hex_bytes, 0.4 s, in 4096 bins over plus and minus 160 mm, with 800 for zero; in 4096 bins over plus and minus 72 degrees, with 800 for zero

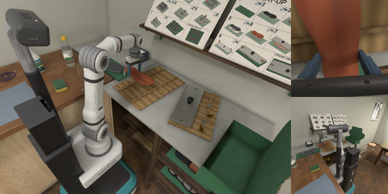R -25 629 928, 1 100 0, -77 1 -63, 74. Base. Camera 711, 6 68 73, 100 -8 0

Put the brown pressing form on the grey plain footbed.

3998D17B68008077DA6D8800800800
